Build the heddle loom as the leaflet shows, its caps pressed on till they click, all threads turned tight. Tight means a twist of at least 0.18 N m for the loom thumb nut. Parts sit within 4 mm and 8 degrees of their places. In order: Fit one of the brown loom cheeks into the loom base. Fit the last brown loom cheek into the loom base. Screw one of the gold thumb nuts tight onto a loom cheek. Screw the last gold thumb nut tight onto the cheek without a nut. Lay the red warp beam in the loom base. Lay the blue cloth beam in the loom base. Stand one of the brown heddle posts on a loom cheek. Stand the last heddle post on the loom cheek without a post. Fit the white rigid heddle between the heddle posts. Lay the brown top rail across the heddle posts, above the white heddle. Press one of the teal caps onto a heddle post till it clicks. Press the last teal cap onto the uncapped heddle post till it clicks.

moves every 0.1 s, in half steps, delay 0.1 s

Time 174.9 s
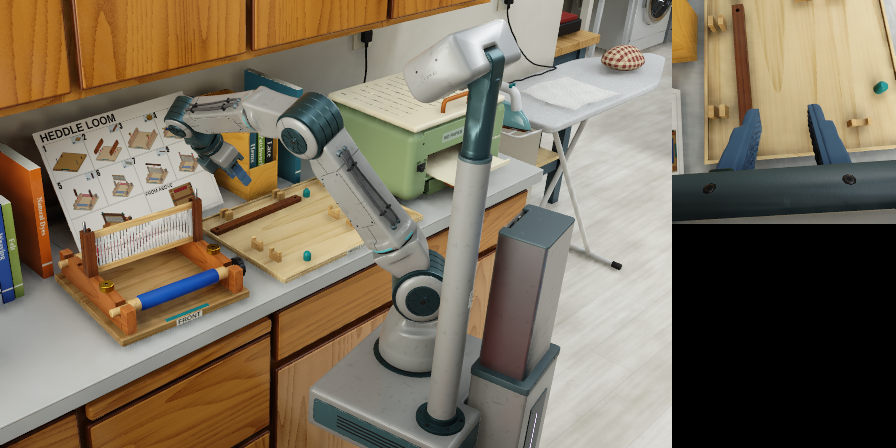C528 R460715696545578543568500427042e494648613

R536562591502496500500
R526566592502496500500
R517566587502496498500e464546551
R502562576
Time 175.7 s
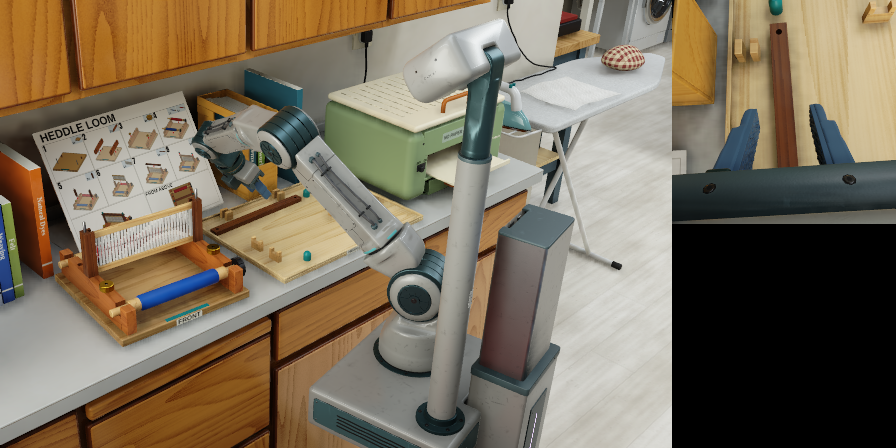C528 R466737725545577546571500430042e485661630

hold
R506522505
R513542511
R517552517500502498500
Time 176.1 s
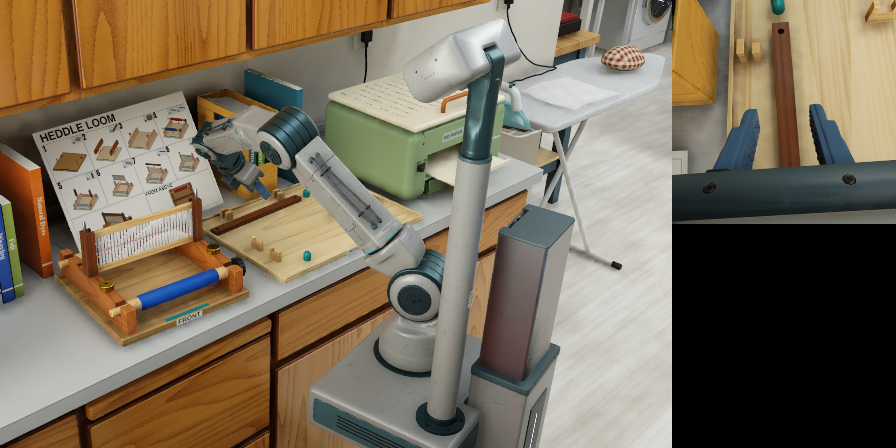C528 R467739726544577546572501430042e484662631

R515546515
R511540513
R511534511
R507520507
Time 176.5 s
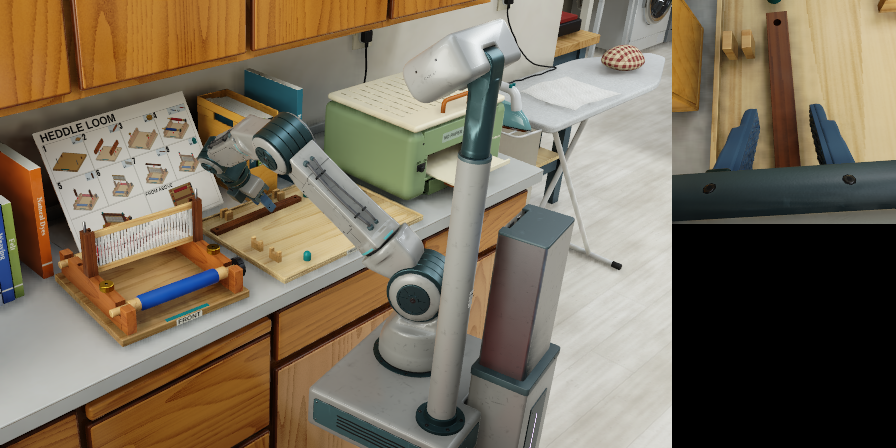C528 R470748729546576546571500430042e482666634

R502508502
hold
hold
hold
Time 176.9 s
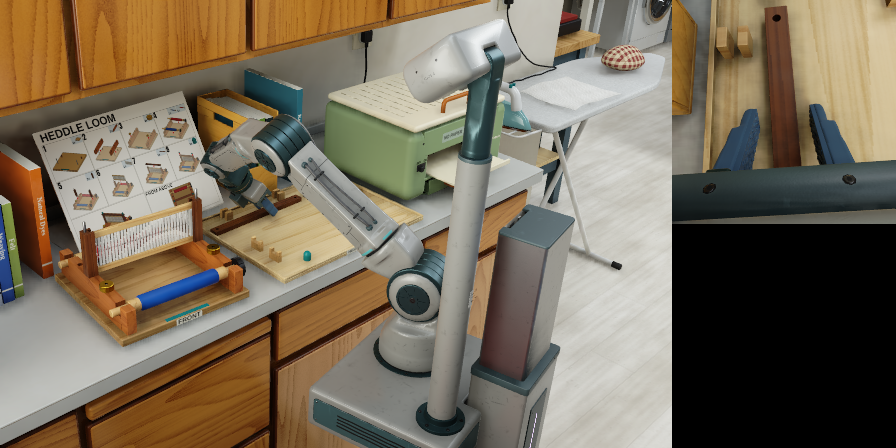C528 R470750729545576546571500430042e482667634

hold
hold
R500498498
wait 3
R500500500500500500460
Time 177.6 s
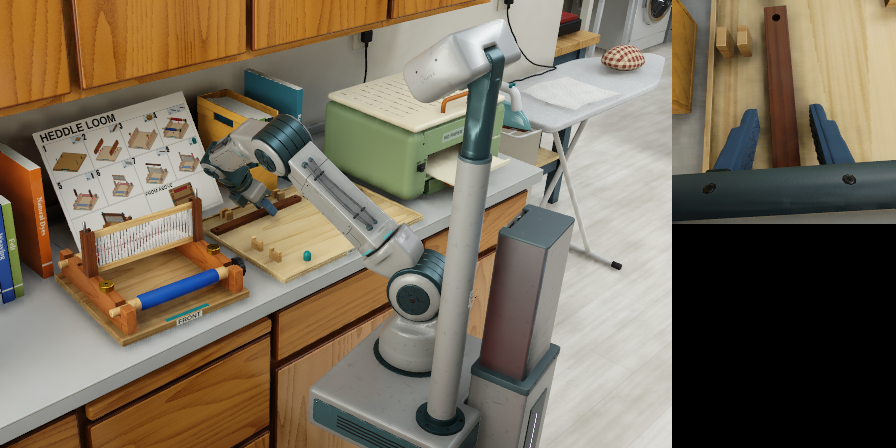C528 R470750729545576546571500430042e482667634

R500500500500500500460
R500500500500500500473
hold
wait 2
R502474498500502502500
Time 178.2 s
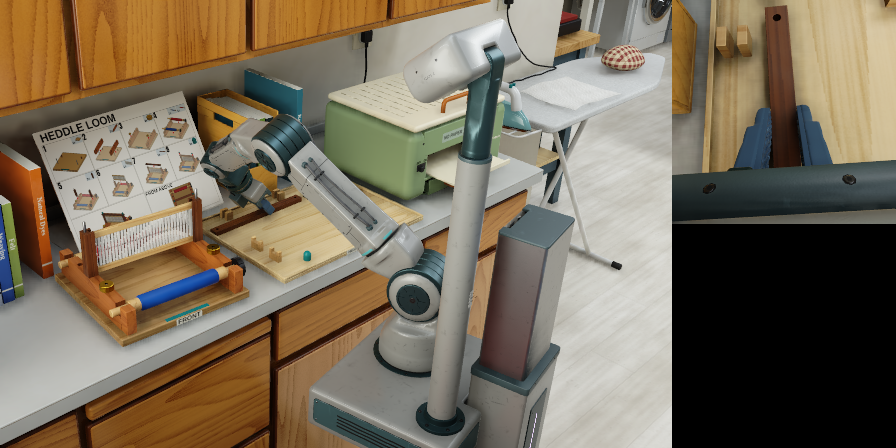C528 R470750729546576546571500430021e482667634

R503446490503506508500
R511424465504524526500
R515422437505546542500
R503424421506560552500e556428447
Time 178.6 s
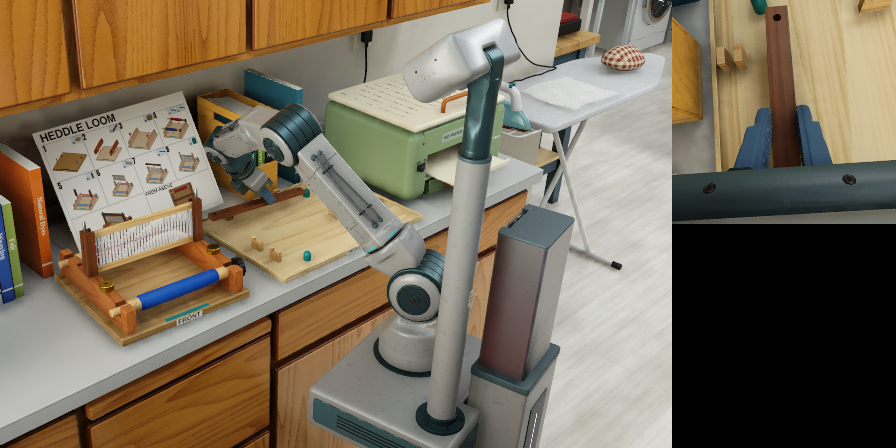C528 R472737722540582541557513419021e490656629

R487428415504566552500e550440448
R468432410500570550500e544452454
R458434411498570548500
R450438412494570545500
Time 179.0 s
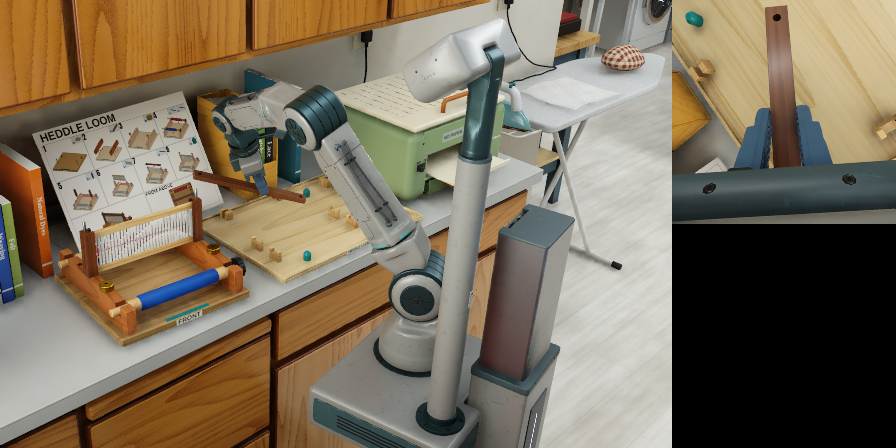C528 R467723704524593528506527404021e500645618

R446440412491572541500
R441440415487572537500
R439440415485572535500
R439442413483572532500
